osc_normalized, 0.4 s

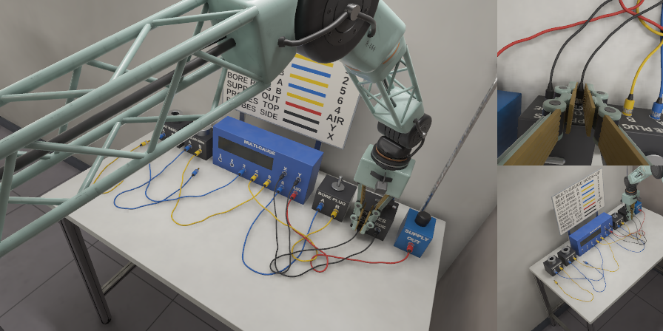R 945 -377 56, 1 0 -100, 1 100 0, 12. Base. Camera 193 -384 754, 70 37 -62, 52 -85 8

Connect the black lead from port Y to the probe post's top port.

[0.075, 0.001, 0.003, 0.000, 0.000, 0.000, 1.00, -0.002, 0.000, 0.000]
